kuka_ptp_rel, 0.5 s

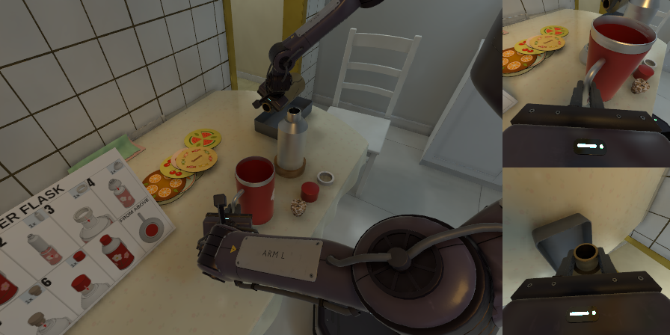R joints 70 47 -111 64 -48 -36 -129, 557 -491 147, 26 -55 -79, 78 -36 51, 42. L joints 49 18 -83 37 -30 41 -155, 570 16 127, 13 -87 -47, -99 -14 0, 11. Torso joints 909. Base. Camera 415 413 689, 17 -70 -70, -98 -20 -4

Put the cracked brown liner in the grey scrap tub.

R: PTP_REL {A1 -7.86, A2 -2.54, A3 -3.24, A4 -10.56, A5 15.96, A6 8.51, A7 -5.77}
R: GRIP(32.7)
L: PTP_REL {A1 0.04, A2 -0.11, A3 -0.11, A4 -0.35, A5 0.02, A6 0.30, A7 -0.01}
L: GRIP(0.0)
